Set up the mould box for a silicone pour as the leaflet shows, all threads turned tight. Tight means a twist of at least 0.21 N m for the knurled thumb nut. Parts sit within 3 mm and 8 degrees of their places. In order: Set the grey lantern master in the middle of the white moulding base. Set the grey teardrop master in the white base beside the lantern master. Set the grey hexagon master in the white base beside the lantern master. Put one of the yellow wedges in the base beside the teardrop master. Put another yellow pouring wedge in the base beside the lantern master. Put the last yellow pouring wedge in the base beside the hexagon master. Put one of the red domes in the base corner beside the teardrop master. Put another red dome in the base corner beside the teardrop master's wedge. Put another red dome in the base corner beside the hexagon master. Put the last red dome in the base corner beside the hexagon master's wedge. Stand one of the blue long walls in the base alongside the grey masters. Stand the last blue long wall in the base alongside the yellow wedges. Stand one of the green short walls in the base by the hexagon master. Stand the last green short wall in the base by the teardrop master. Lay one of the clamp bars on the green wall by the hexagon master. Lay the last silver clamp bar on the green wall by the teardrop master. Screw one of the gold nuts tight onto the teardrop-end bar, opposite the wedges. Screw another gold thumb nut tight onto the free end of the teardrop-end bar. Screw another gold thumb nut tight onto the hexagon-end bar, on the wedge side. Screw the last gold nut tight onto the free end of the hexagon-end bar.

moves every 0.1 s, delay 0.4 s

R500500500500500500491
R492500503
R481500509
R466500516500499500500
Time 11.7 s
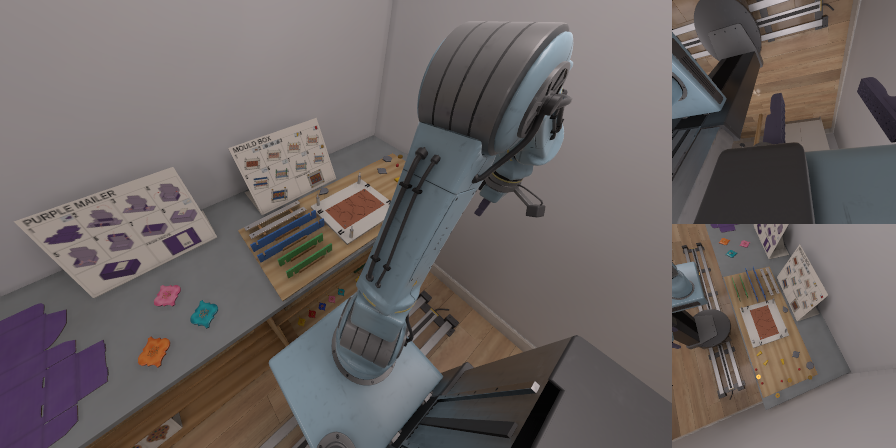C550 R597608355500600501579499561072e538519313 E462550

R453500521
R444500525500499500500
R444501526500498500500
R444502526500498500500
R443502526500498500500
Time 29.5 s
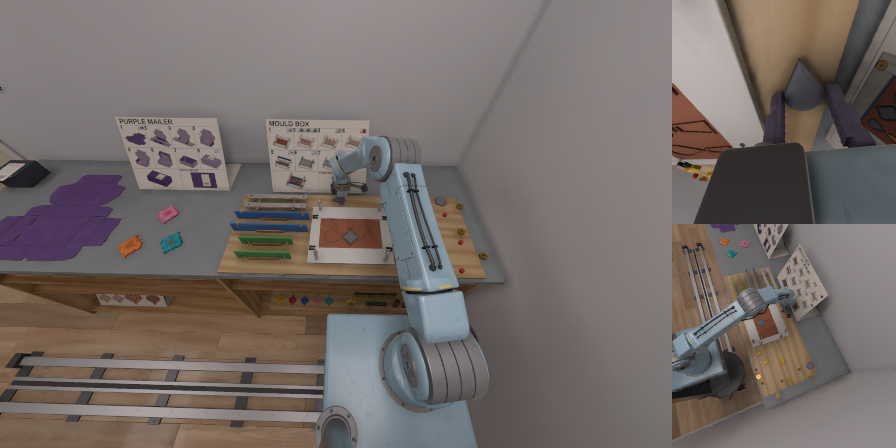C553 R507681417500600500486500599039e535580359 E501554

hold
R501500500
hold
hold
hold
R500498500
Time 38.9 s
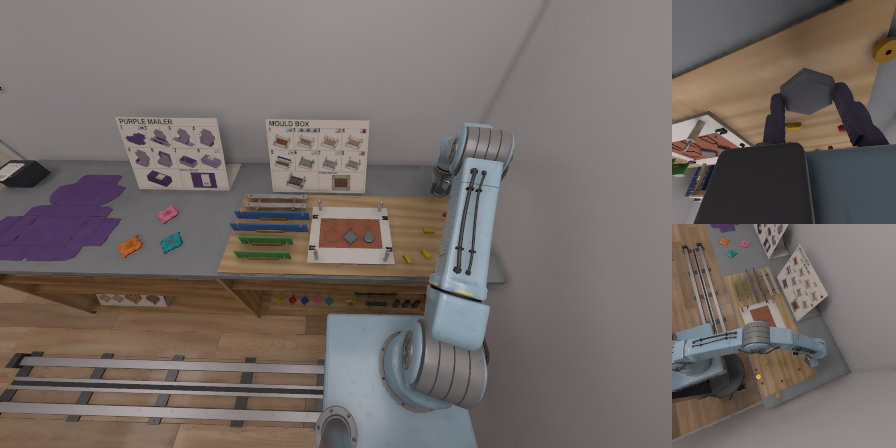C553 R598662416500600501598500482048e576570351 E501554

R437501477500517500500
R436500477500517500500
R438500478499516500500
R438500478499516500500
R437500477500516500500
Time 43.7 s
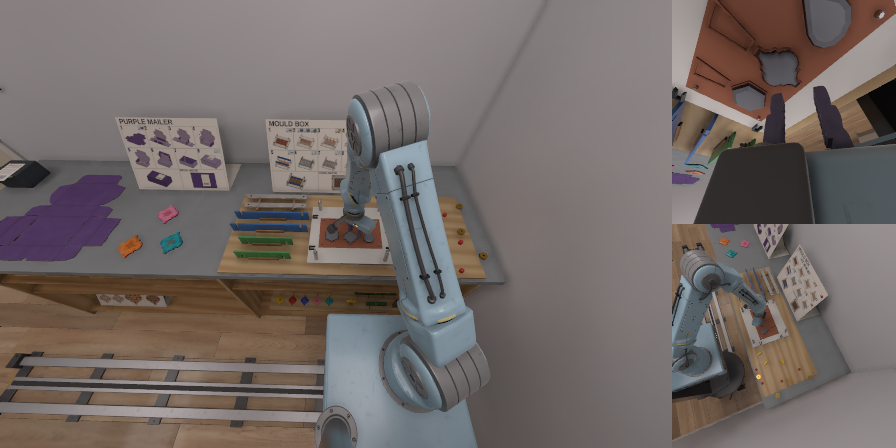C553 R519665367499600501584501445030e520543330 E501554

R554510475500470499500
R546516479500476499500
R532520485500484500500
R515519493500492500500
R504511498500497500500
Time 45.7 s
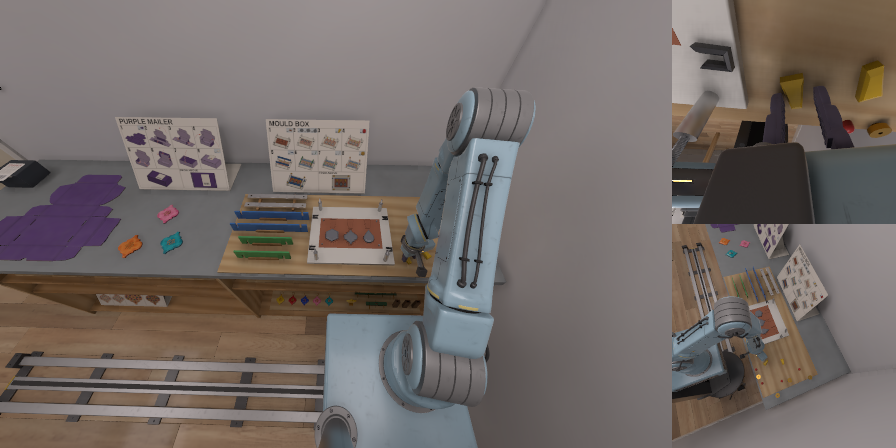C553 R564680348500600500595499532030e562547339 E501554

hold
hold
hold
R500500500500500500494
hold
hold
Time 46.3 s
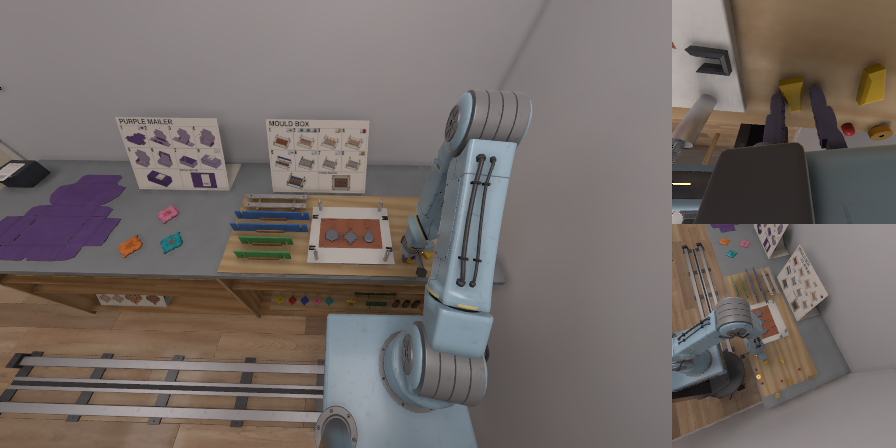C553 R564681348500600501595499532021e562548340 E501554

hold
R500497500
R500493500
R498486503500502500500
R493479508500503500500
R482476521500506500500
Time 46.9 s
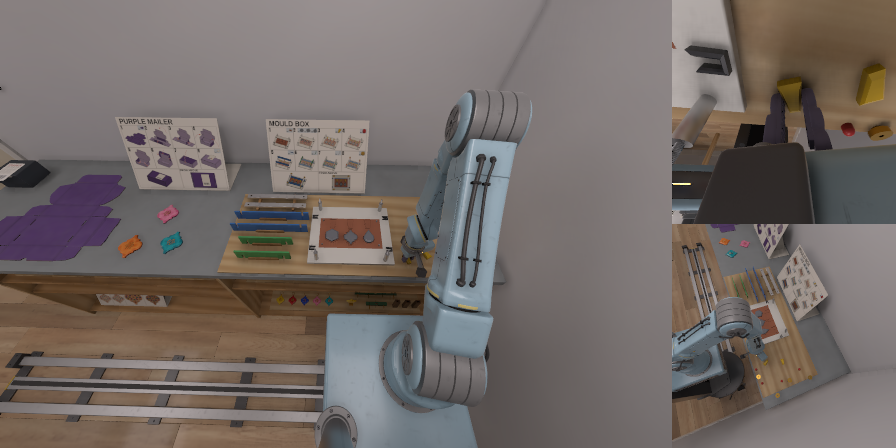C553 R564681348500600501595499532018e562548340 E501554

R471478534500508500500
R464487542500510500500
R462495544500511500500
R462500545500512500500
R463502545500511500500
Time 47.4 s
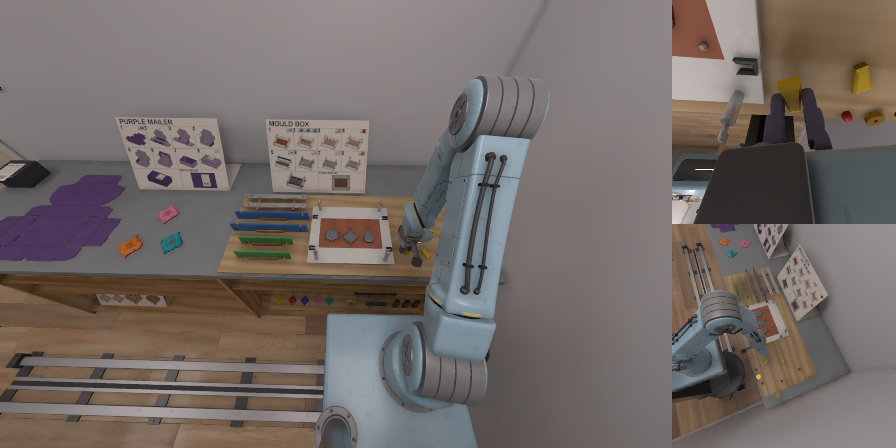C553 R560672352500600501596499526018e559542334 E501554

R466506541500509500500
R470511535500508500500
R481515522501505500500
R491514510501502500500
R497509504500501500500
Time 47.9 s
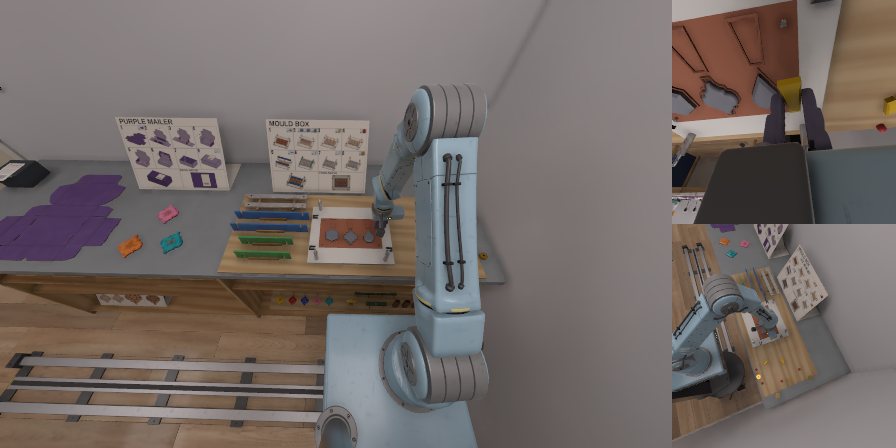C553 R538669378501600500600499505018e543545338 E501554

hold
hold
hold
hold
hold
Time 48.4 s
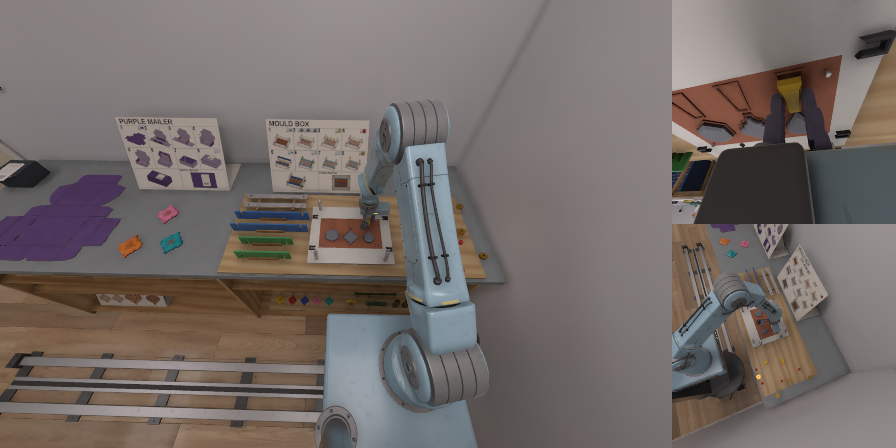C553 R531675387501600500600499498018e536554345 E501554

R501500499
hold
R501500500
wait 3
R500502500
R500504500
R500505500
R500505500
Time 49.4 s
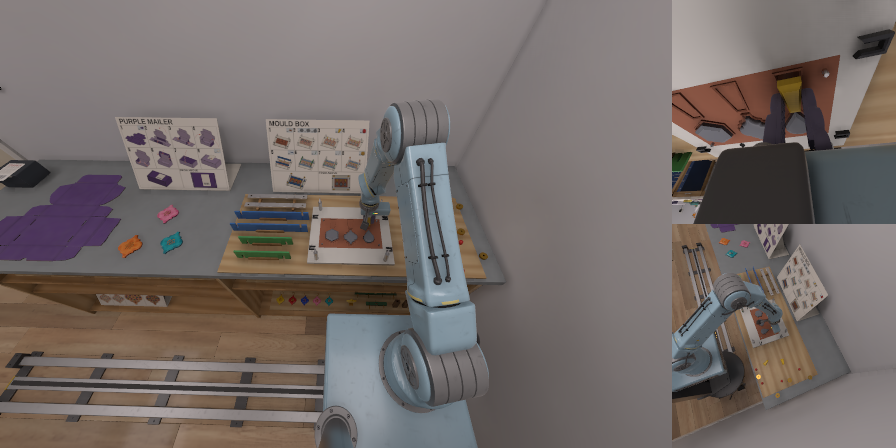C553 R531675387501600500600499498018e536554345 E501554

R500505500
hold
R500502500
hold
hold
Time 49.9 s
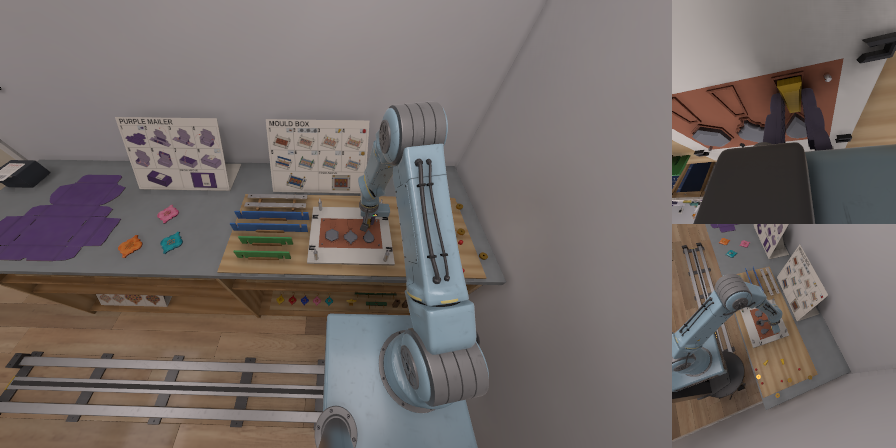C553 R531677387501600500600499498018e536556346 E501554

R500500500
hold
hold
hold
R500500500500500500510
R500500500500500500508
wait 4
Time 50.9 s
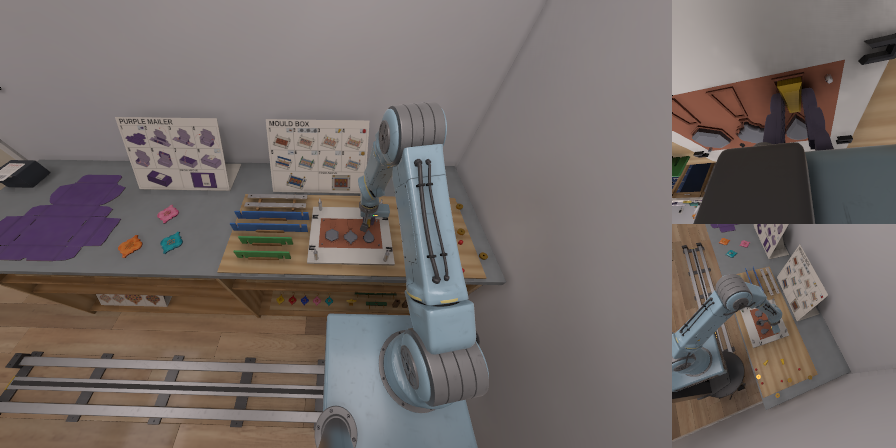C553 R531678387501600500600499498018e536556346 E501554

R499495500
R500489500500499500500
R510482498501493500500
R524478496500484500504
R542481493500473500500
R556488491500464500500
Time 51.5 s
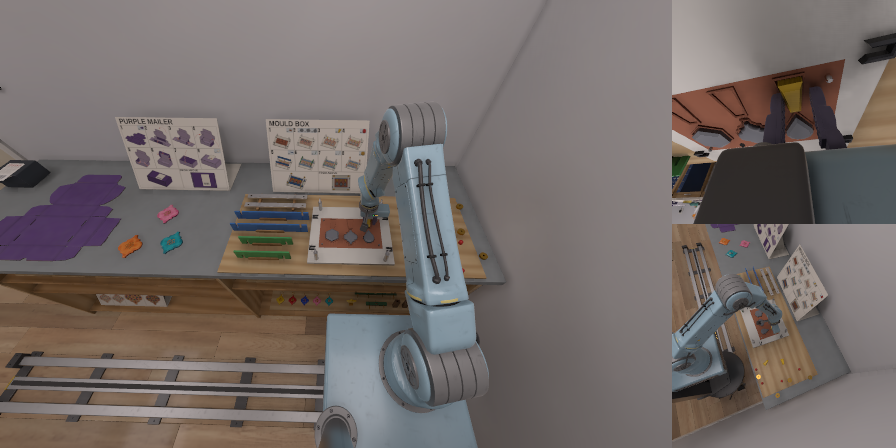C553 R531677386501600500600499498026e536555346 E501554

R563494489499457501500
R564497489499454501500
R566499489500453500500
R563502489500455500500
R560507489500460500500
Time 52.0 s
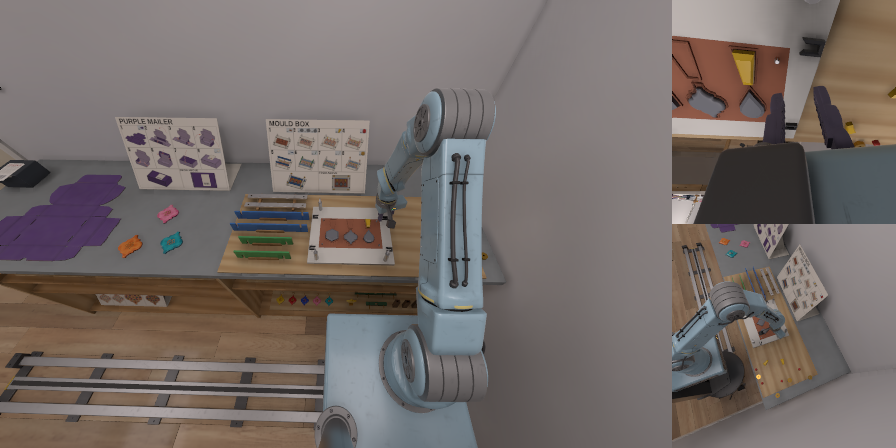C553 R548668384501600501593499536030e552547340 E501554

R553511491500468500500
R536514494500479500500
R518516496500489500500
R506510499500495500500
R502503500
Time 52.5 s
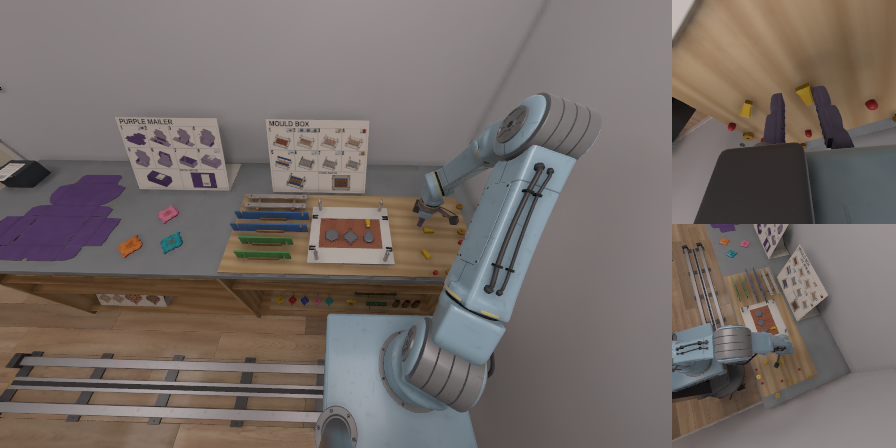C553 R580668378500600500541500591030e585549333 E501554

hold
hold
hold
hold
R499504501
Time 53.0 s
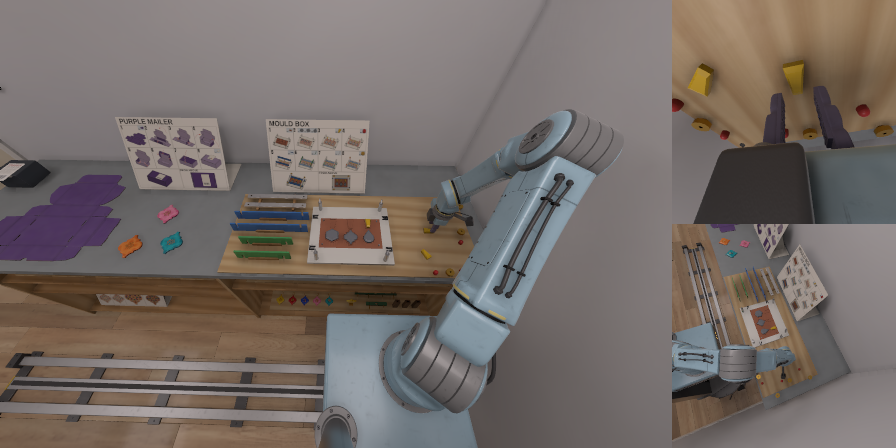C553 R593674376500600500513500599030e594554332 E501554

R499507502
R499511502
R500513501
R500512501
R500509502
R500504501
